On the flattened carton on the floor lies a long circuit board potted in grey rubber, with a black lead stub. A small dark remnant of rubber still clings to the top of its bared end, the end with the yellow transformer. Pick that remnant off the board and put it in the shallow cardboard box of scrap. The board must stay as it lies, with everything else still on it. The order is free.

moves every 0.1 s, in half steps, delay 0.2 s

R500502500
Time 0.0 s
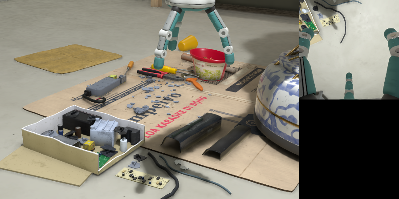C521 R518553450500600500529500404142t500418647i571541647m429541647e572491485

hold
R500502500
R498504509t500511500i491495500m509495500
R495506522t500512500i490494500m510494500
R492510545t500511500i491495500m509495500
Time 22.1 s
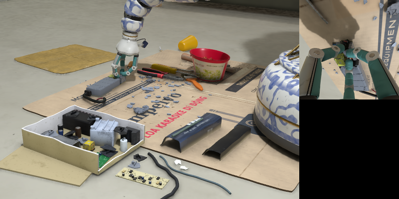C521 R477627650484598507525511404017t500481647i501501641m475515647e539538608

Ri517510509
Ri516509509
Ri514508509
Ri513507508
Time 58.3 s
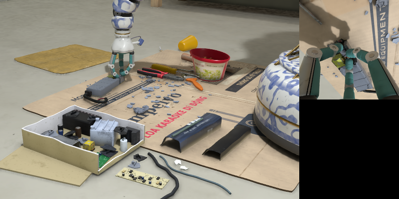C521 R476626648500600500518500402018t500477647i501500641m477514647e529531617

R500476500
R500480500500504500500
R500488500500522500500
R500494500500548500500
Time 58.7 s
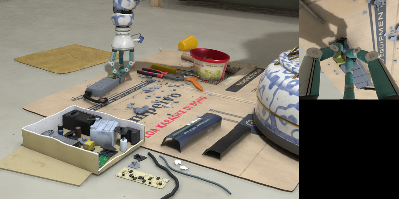C521 R476623648500600500518500402018t500477647i501500641m477514647e529531616

R498498502500578500500
R498500502500602498500
R498502502498618500500
R500502500498624500500
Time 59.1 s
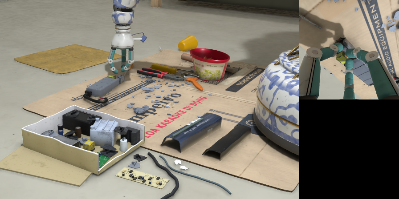C521 R476622648500600500489500401018t500477647i501500641m477514647e530530615

R502504500500628500500e498494500
R500502500500628500500
R500502500500630500500
R498504498500630500500
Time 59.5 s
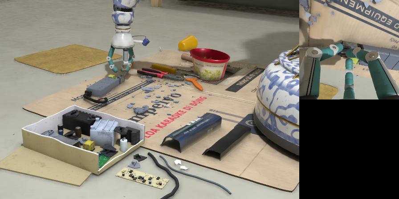C521 R476622648500600500422500438018t500477647i501500641m477514647e529530615

R500504498500630500500
R500502500500628500500
R500502500498628500500
R500502500498630500500
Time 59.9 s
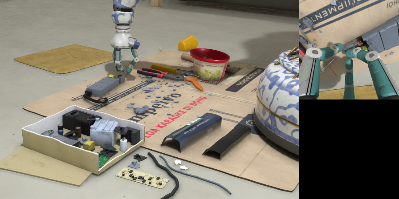C521 R476622648500600500400500497018t500477647i501500641m477514647e529530615

R500504500500630500500
R500504500500630500500
R498504500500624502500
R492504500505592513500
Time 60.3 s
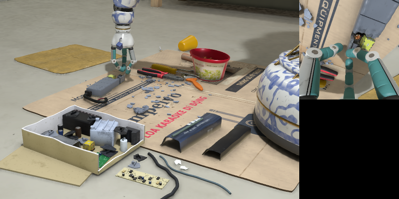C521 R476622648500600500423500564018t500477647i501500641m477514647e530530615

R485506499514558526500e535530435
R481510498522530534500
R481512496525518539500
R483510498525512539500
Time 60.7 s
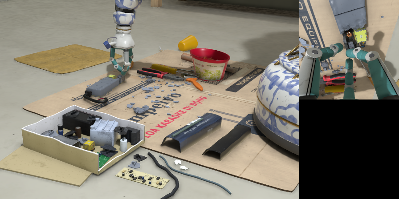C521 R474622648492600505463492593018t500477647i501501641m477514647e532532612

R484510500524508536500
R487508497518506525500
R493506497511502514500
hold
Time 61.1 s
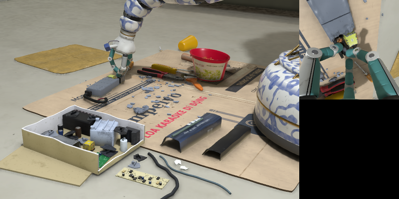C521 R470623648472594520475472593018t500477647i501501641m477514647e542540596

hold
hold
Rt500508499i512507505m497501500
Ri514508504
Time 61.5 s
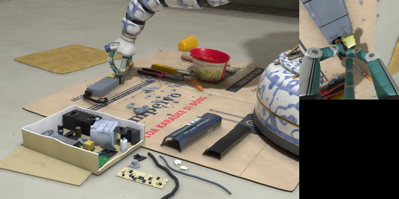C521 R470623648469592522476470592018t500477647i501501641m477514647e543541595

Rt500506500i514508504
Rt500502500i511506502m499501500
Ri507504501
hold
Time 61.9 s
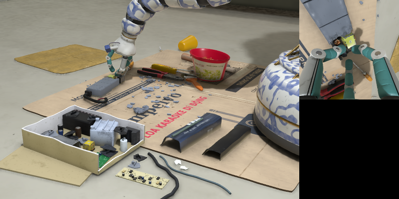C521 R470623648469592523476469592025t500484647i514508646m474515647e543541594

hold
hold
hold
hold
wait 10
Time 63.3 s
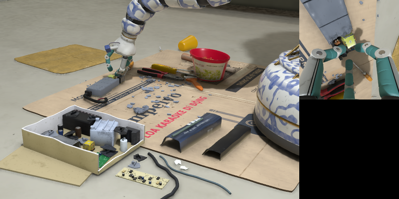C521 R470623648469592523476469592029t500485646i519511646m474515647e543541594

hold
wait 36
R500510500
R500516500
R500522500
